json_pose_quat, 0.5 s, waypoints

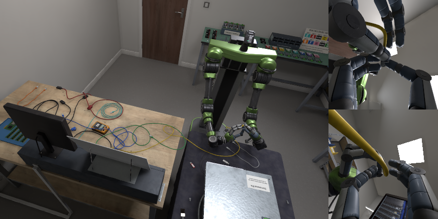R 588 80 1060, -24 48 84, 15 -84 52, 24, tips 0 -21 145, 12 20 147, -12 20 147. L 558 93 1082, -38 -81 44, 72 4 69, 7, tips 0 12 130, 12 -12 129, -12 -11 130. Base. Camera 1616 -358 2107, -70 -11 -70, -23 97 8
{"right": {"position": [0.588, 0.080, 1.060], "rotation": [0.104, 0.097, -0.263, -0.954], "gripper": 0.024, "thumb": [0.000, -0.021, 0.145], "index": [0.012, 0.020, 0.147], "middle": [-0.012, 0.020, 0.147]}, "left": {"position": [0.558, 0.093, 1.082], "rotation": [0.718, 0.524, 0.068, -0.453], "gripper": 0.007, "thumb": [0.000, 0.012, 0.130], "index": [0.012, -0.012, 0.129], "middle": [-0.012, -0.011, 0.130]}, "base": [0.000, 0.000, 0.000]}

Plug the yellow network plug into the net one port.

{"right": {"position": [0.581, 0.082, 1.063], "rotation": [0.102, 0.097, -0.264, -0.954], "index": [0.012, 0.020, 0.146]}, "left": {"gripper": 0.000, "thumb": [0.000, 0.004, 0.125], "index": [0.012, -0.004, 0.125], "middle": [-0.012, -0.005, 0.127]}}
